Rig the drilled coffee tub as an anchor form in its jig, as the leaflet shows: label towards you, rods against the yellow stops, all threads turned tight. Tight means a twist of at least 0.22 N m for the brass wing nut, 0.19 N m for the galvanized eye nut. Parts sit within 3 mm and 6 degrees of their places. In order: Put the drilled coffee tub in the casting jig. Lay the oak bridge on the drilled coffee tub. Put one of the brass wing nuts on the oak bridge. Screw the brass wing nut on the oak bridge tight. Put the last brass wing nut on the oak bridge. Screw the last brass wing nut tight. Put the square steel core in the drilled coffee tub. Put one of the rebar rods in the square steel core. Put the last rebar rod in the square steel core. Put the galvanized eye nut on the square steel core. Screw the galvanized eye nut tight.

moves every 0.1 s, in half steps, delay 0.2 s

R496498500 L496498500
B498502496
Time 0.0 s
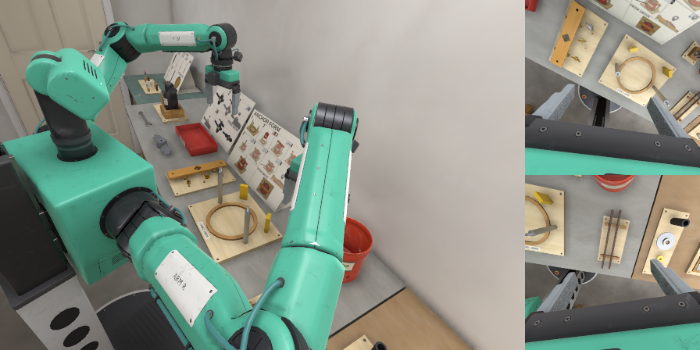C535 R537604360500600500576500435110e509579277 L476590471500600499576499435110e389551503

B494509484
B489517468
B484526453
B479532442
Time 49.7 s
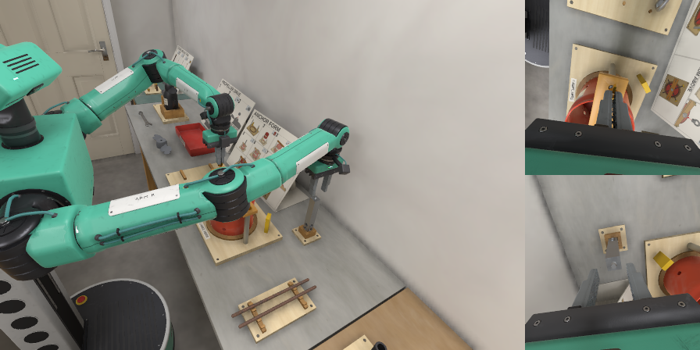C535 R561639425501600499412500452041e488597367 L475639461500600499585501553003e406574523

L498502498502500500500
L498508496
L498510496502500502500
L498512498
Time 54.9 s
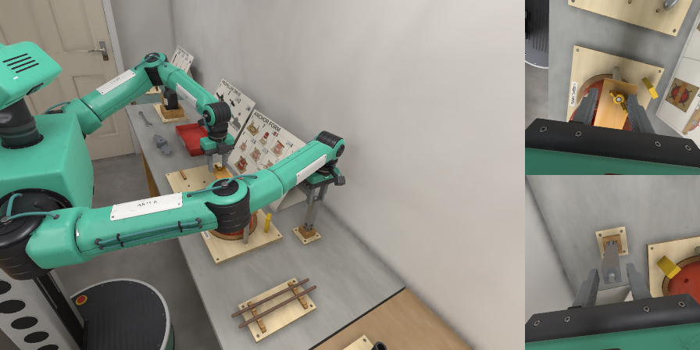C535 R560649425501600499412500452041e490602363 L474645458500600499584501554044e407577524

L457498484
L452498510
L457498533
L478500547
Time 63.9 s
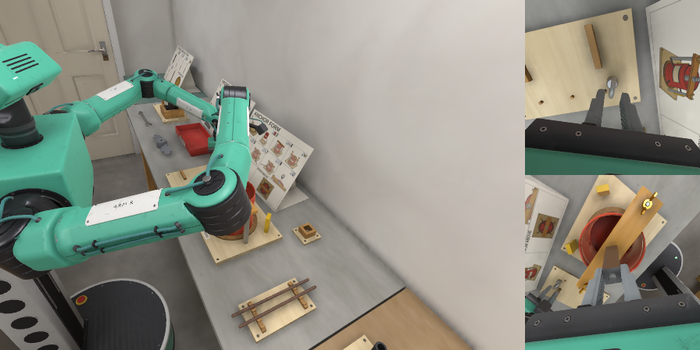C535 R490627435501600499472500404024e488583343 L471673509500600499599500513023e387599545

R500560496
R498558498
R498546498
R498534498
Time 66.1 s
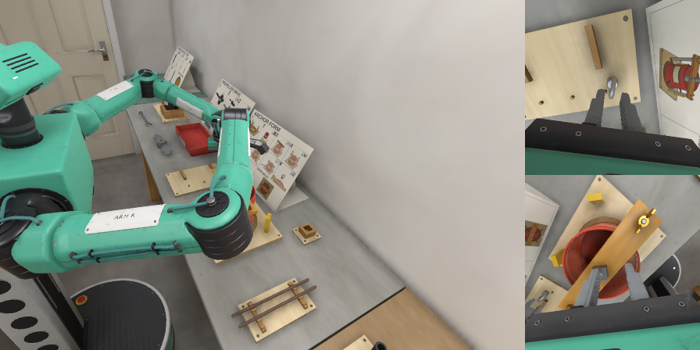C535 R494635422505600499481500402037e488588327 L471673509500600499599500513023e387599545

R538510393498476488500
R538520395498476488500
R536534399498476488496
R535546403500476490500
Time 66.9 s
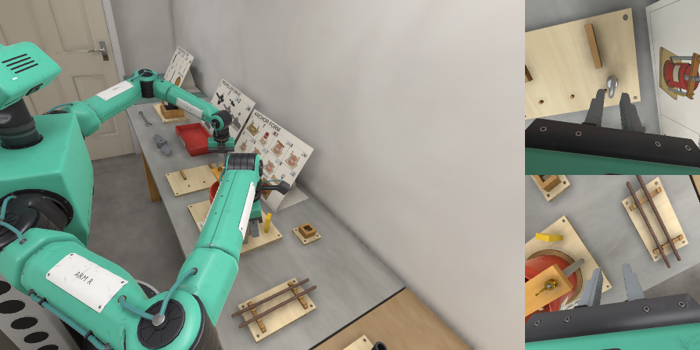C535 R510646382519598502515500401030e477599290 L471673508500600499599500513023e387599545

R531570419502478490500
R529570419502480490500
R527568421502480490497
R527564427504482492500
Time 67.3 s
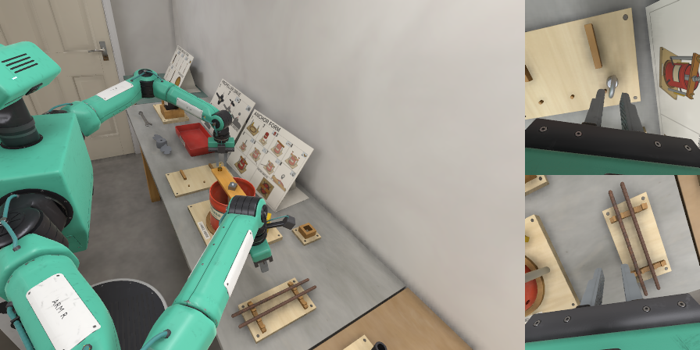C535 R517661364526596507531499405026e467608274 L471673508500600499599500513023e387599545

R522552443504484492500
R511534466502486492500
R504516486500490494500
R500506496
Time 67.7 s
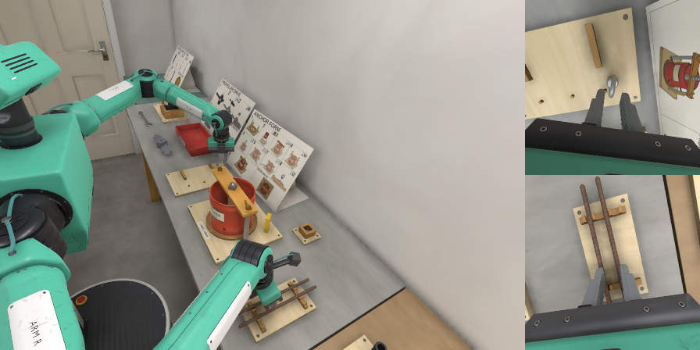C535 R523676348530594514545499411023e454614262 L471673508500600499599500513023e387599545

hold
hold
hold
hold
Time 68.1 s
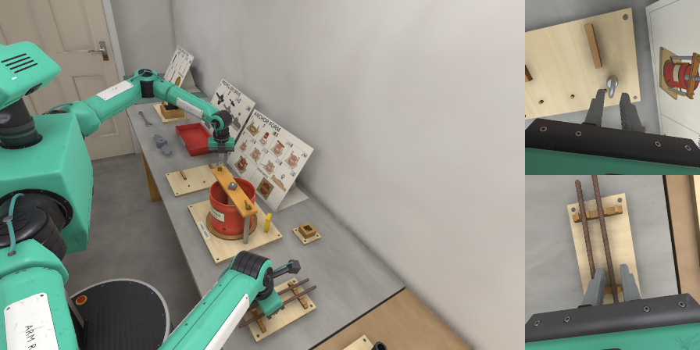C535 R523678347531594515548498412023e454614262 L471673508500600499599500513023e387599545

R498496502
R498496504
R498496504
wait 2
R496512502
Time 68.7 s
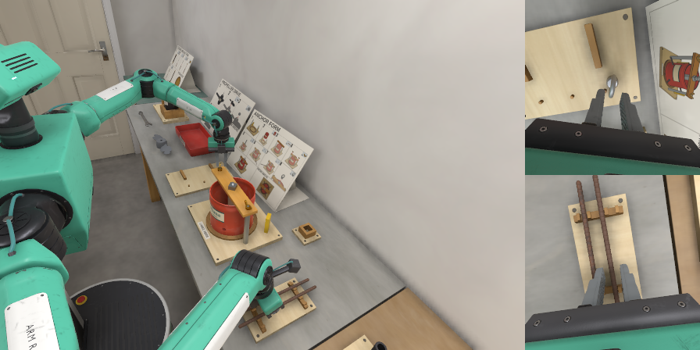C535 R523677348531594515548498412023e454614262 L471673508500600499599500513023e387599545

R494526504500498502500
R494534504
R496532502
R496528500
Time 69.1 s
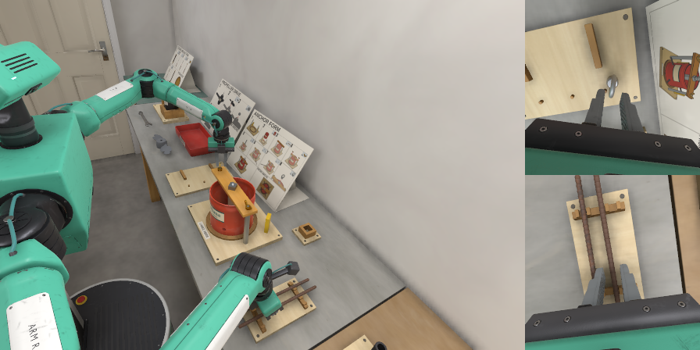C535 R523681348530594515548499412023e455615262 L471673508500600499599500513023e387599545

R496522500e508500504
R498512502e508498506
Re506496502
R498498500
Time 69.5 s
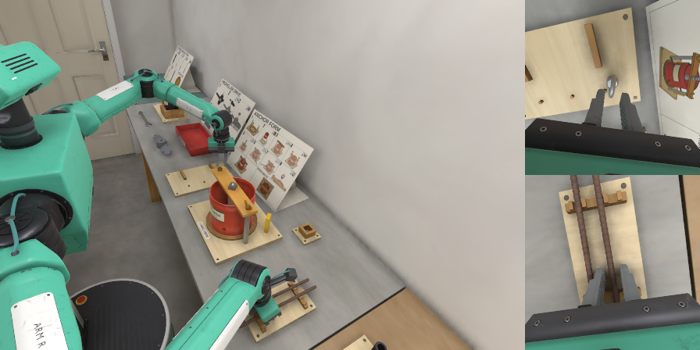C535 R522687348530594515548499413023e456615263 L471673508500600499599500513023e387599545

hold
hold
hold
R498498500500500500477
hold
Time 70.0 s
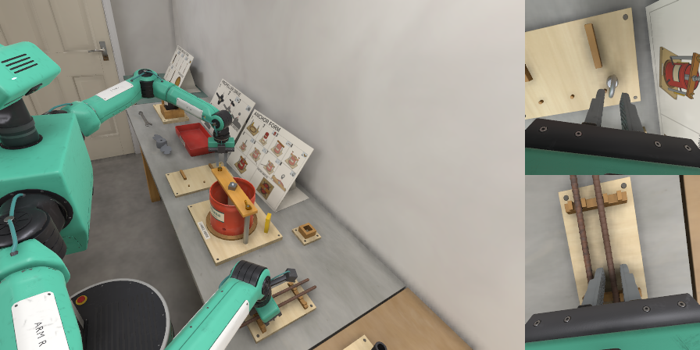C535 R522687348530594515548499413023e456615263 L471673508500600499599500513023e387599545

hold
hold
R496486502
R496464502
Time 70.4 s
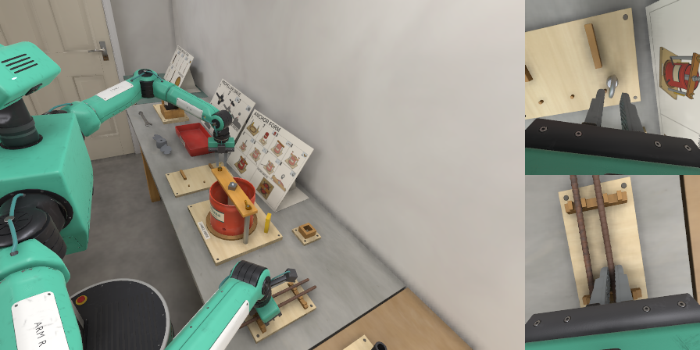C535 R522687348530594516549499413009e456615263 L471673508500600499599500513023e387599545

R480452507500494498500
R454454512500484498500
R429468518500474498500
R417484523500468500500
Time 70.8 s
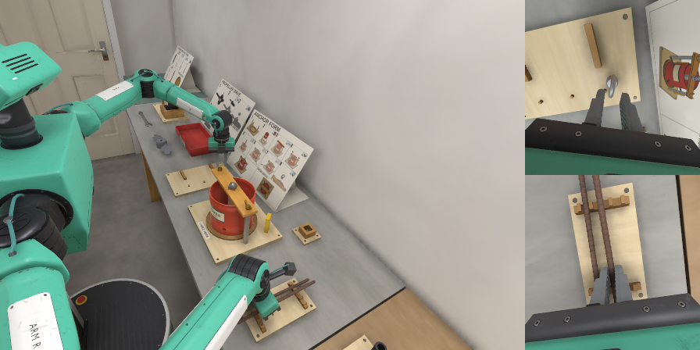C535 R518680350530594517553499415009e453614261 L471673508500600499599500513023e387599545

R411496529500464502500
R411500533500464502500
R415500535502464500500
R417498537502464500500
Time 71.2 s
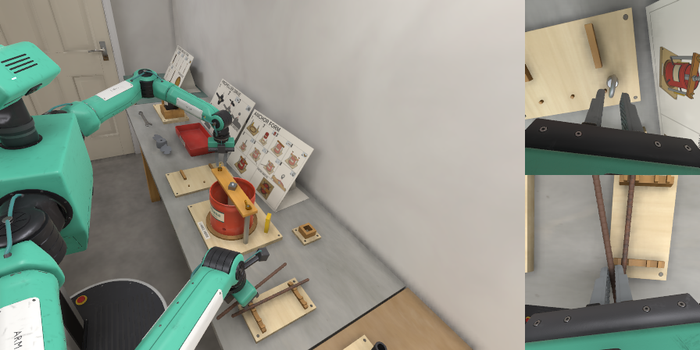C535 R501678355524594523572499431009e449614258 L471673508500600499599500513023e387599545

R419498537500464500500
R421498541500464500500
R424498543500466500500
R433498542500468500500e529494519
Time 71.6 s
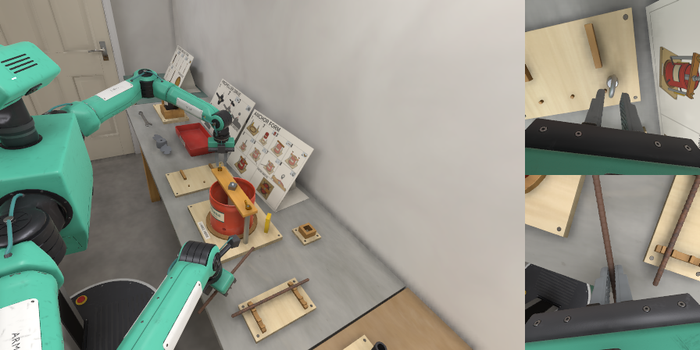C535 R484678363517594529588499452009e449615258 L471673508500600499599500513023e387599545

R445498536500474500500
R459498527500480500500
R475498515
R488496506502496500500
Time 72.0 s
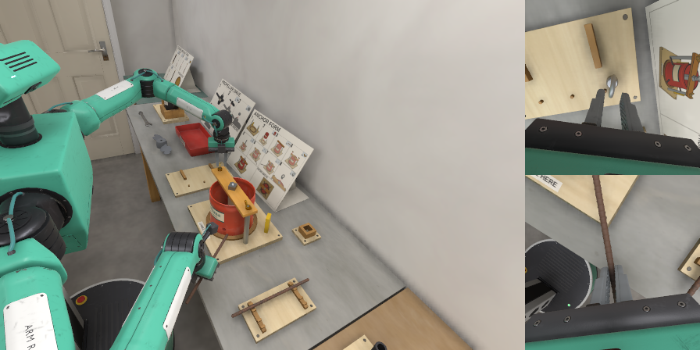C535 R472679371511594531595499470009e454614262 L471673508500600499599500513023e388598545

hold
R498498500
hold
hold
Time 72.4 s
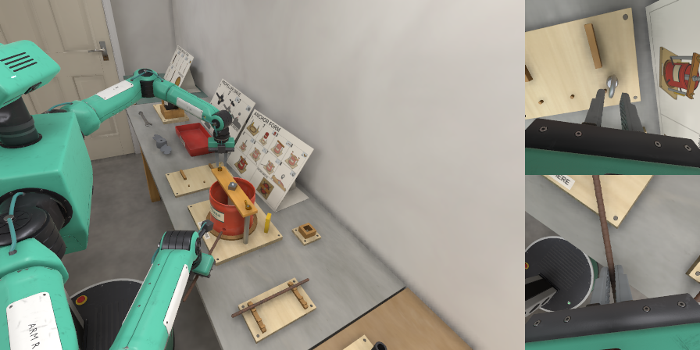C535 R471679372510594532596499472009e454614262 L471673508500600499599500513023e388598545

hold
R502506510
R503512518
R503510522
R503502522
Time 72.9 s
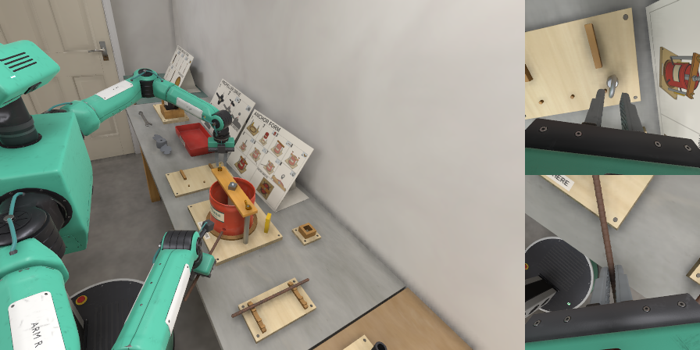C535 R472680373510594532596499472009e457615264 L471673508500600499599500513023e387598545

R503498522
R505498522
R507498528e535494531
R509496534
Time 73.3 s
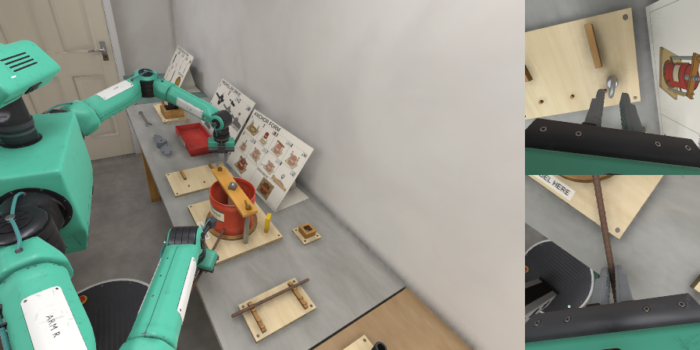C535 R473681378510594532596499471009e460615267 L471673508500600499599500513023e388598545

R511496542
R510498546
R510498546
R512496546
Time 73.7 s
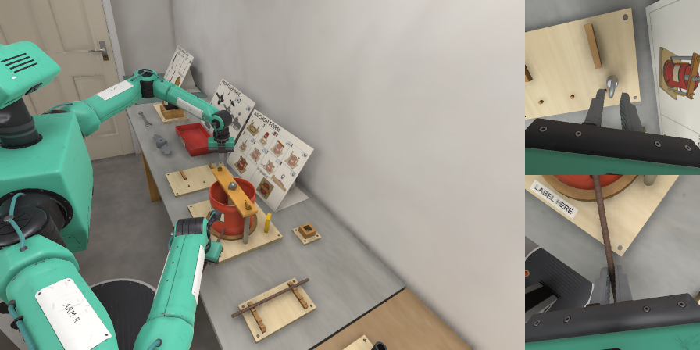C535 R476681387510594532596499472009e470614277 L471673508500600499599500513023e387599545

R510496546
R512496546
R512498546
R510498546e530494553 Le504504498
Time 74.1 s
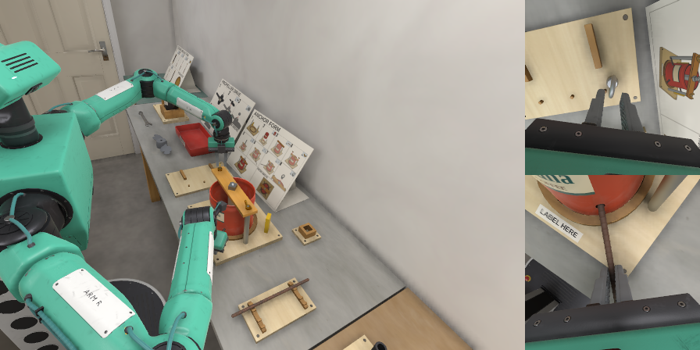C535 R479681396510594532596499471009e477614287 L471673508500600499599500513023e387599545

R510498546
R512496544
R511496540500500500500
R509496534
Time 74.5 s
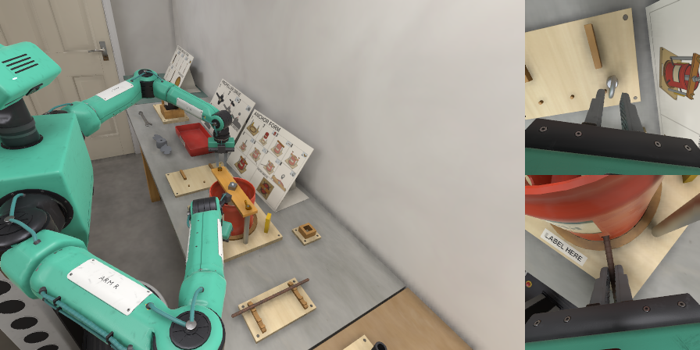C535 R481681406510594532596499472009e483613297 L471673508500600499599500513023e387599545

R503498522
hold
hold
R498496498
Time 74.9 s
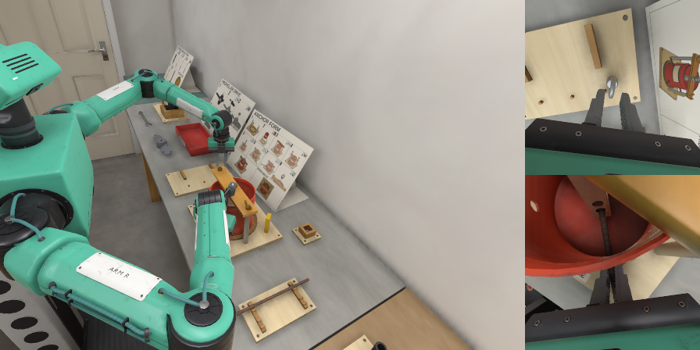C535 R483681411510594531596499471009e485613302 L471673508500600499599500513023e387599545

hold
hold
R498498498500500500510
R498498498500500500509
hold
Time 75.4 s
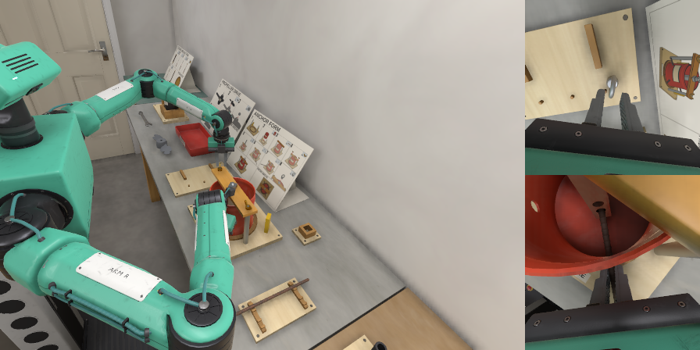C535 R483681411510594532596499471009e485613302 L471673508500600499599500513023e387599545

hold
R494500488
R489500468
R482500445
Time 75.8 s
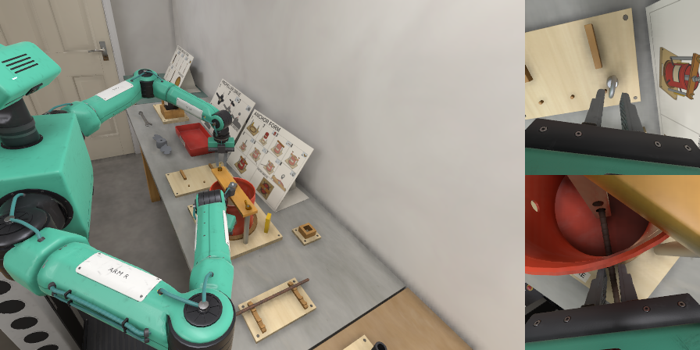C535 R483681411510594532596499471018e485613302 L471673508500600499599500513023e387599545

R478500431
R478500433500498500500
R484500447
R491500470
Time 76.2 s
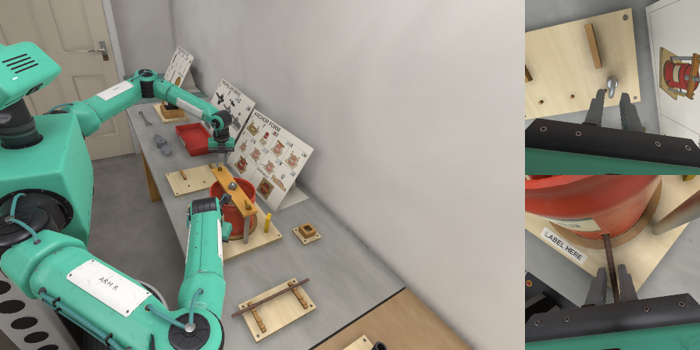C535 R479681399510594532596499471018e478614288 L471673508500600499599500513023e387599545

R496500488
hold
R498498500
R498498500500500498482
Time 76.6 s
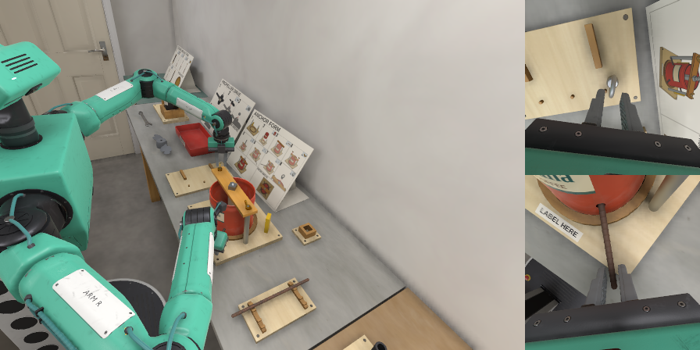C535 R478681394510594532596499472018e475614284 L471673508500600499599500513023e387599545

hold
R498498500500500500500
hold
R500498504
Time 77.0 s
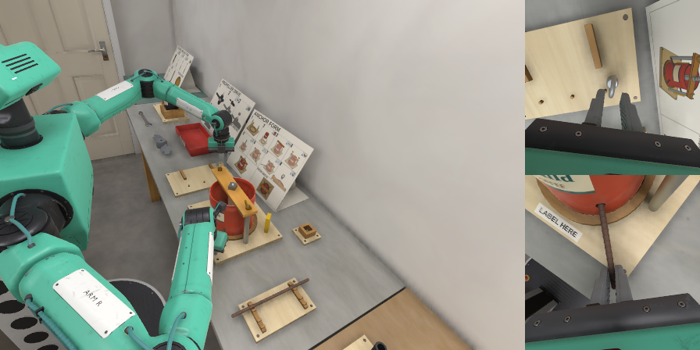C535 R478681394511594532596499472009e475614284 L471673508500600499599500513023e387599545

R503496516
R507496530
R511496542e527494543
R510498548e530496549
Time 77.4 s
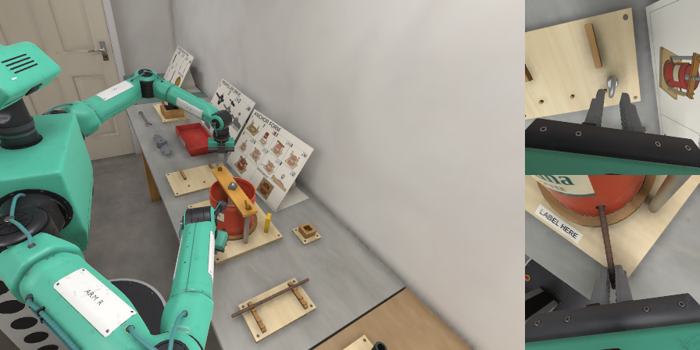C535 R479681396510594531596499472009e478614288 L471673508500600499599500513023e387599545

R512498550e528494555
R511498542e522500545
R507498528
R501498518
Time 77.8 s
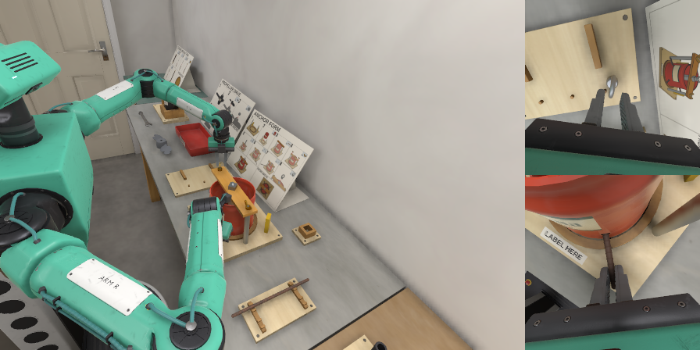C535 R481681405510594531596499472009e482613296 L471673508500600499599500513023e387598545

R502498512
R500498508
hold
hold
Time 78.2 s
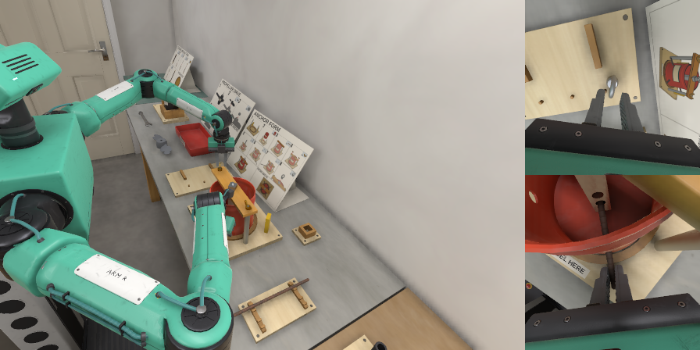C535 R482681410510594532596499472009e484614301 L471673508500600499599500513023e387599545

R500498502
hold
R498498500500500500500
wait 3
R498498500500500500515
hold
